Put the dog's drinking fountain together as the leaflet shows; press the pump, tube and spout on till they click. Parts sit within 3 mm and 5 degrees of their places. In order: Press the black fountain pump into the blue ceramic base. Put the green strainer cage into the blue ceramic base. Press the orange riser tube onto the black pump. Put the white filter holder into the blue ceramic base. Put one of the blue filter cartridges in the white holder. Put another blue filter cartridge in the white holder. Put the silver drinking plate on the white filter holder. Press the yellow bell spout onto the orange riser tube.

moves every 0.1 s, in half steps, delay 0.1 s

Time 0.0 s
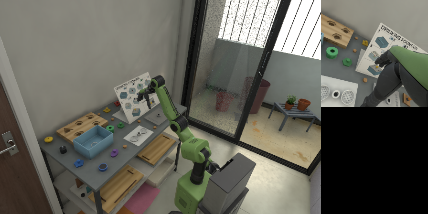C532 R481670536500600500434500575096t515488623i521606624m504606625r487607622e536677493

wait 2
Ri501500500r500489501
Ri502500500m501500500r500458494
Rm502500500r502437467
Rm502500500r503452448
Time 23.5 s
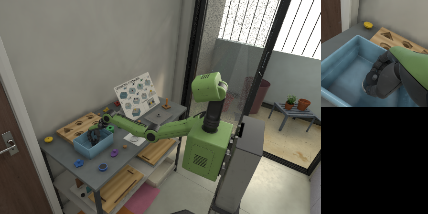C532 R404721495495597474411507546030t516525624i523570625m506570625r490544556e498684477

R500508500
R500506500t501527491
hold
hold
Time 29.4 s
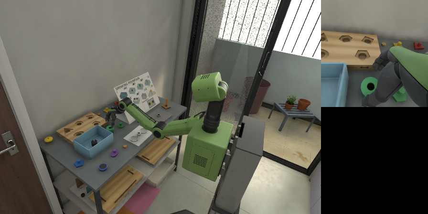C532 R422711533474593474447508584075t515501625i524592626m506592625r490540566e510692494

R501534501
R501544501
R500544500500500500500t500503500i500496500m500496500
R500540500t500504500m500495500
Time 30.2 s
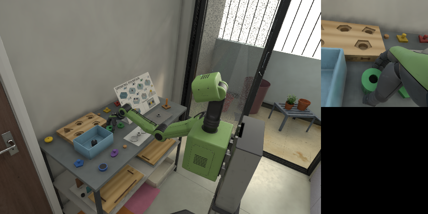C532 R422724533474593474447508584065t515506625i524586626m506586625r490540566e512696493

Rt500502500i500497500m500496500
Rt500504500i500496500m500495500
Rt500504500i500495500m500495500
Ri500495500m500495500
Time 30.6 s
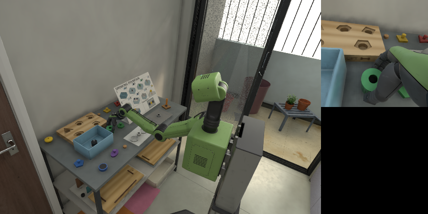C532 R422724533474593474447508584055t515511625i524582626m506581625r490540566e512696493

Rt500504500i500495500m500495500
Rt500499500i500495500m500499500
Ri500495500
Rt500505499i500498499m500497499
Rt501517498i499495499m500492498r500500498
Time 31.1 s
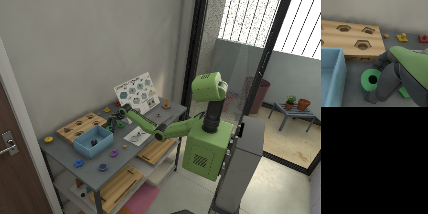C532 R422724533474593474447508584052t515510625i524576626m506578625r490540566e512696493

Rt502526496i499490498m500488497r500500497
Rt502527495i499488498m500487497r500500497
Rt501527495i499486498m499486497r500500497
Rr500500497
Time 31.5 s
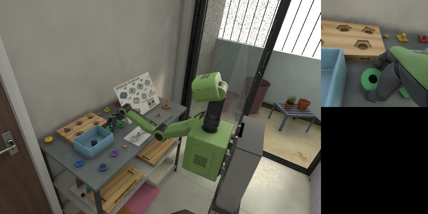C532 R422724533474593474447508584048t516514624i524577625m507577625r490540562e512696493

Rr500500497
Rr500501497
R500498500
R500486500
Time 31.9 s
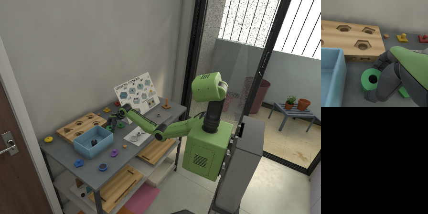C532 R422724533474593474447508584048t515514624i524576625m506577625r490541559e512696493

R500468500r500501498
R499446499501498499500
R497428497501496499500
R491410492504490498500t503527494r499501499
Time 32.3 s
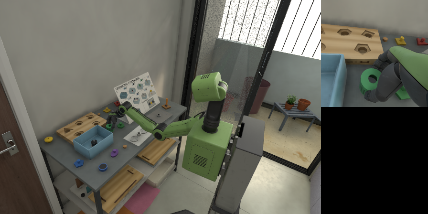C532 R422715533475593474446508584047t515514624i524576625m505576625r490542556e510692494

R484404482506484497500
R471412460506480497500
R462434438504476498500
R454466420501474499500
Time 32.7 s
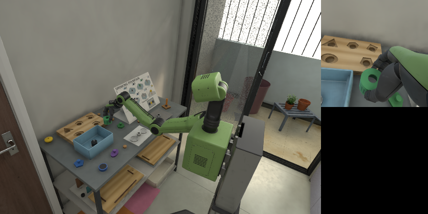C532 R418696527479595475436506577047t515514624i524577625m505576625r489543556e503682492

R452498410497476500500
R455524407496478502500
R460538413496480502500
R468544425496484502500
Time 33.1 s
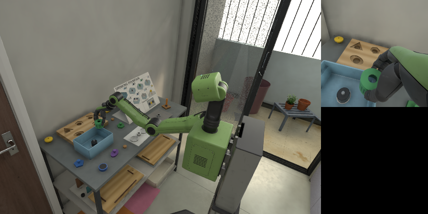C532 R408697508484594471423507564047t515514624i524577625m505576625r489543556e498680483

R477542442497488503500
R485536460499490501500
R493526475
R497512489500498500500t501526495i498485497m501487496
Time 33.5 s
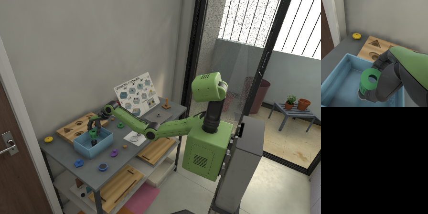C532 R404706496487594468418507557047t515514624i524577625m505576625r489543556e498683478

hold
hold
R500498500500500500500
hold
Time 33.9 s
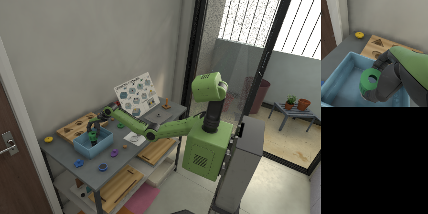C532 R404706495487594468418507556047t515514624i524576625m507576625r489543556e498683477

hold
R501508499503496503500
R501516499506494505500
R501526499506494505500
R501532499504496504500
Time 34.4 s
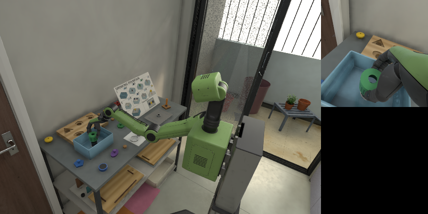C532 R404708495486594470416505554047t515514624i524576625m507576625r489543556e499685477

R501538499
R500538500501500501500
R501534501
R501526501
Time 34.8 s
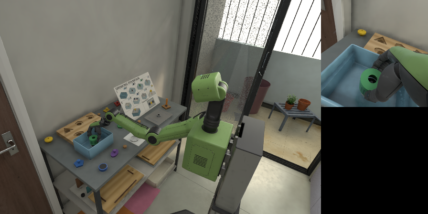C532 R404717495484595472415502553047t515514624i524576625m507576625r489543556e501689476

R500516500
R500512500
R500510500
R500510500
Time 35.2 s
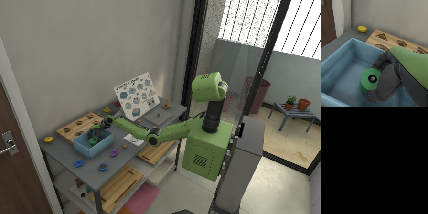C532 R404721495484595472415501553047t515514624i524576625m507576625r489543556e502690476

hold
hold
Rt503527494i498486497
hold
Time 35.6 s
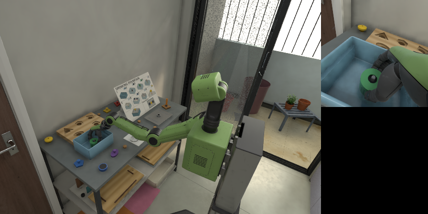C532 R404722495484595472415501553047t515514624i524576625m507576625r489543556e502690476

hold
hold
R500502500
Rt502520497i499489499m500491498
R500502500t500507499i500496499m500497499
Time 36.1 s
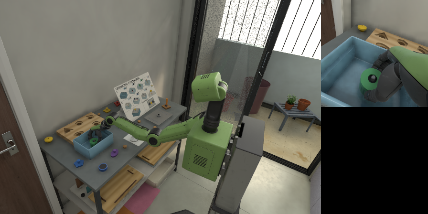C532 R404722495484595472415501553047t515514624i524576625m507576625r489543556e502690476

Rt500499500i500501500m500501500
Rt500498500i500502500m500502500
Rt500497500i499503500m500503500
Rt500497500i500504500m500504500
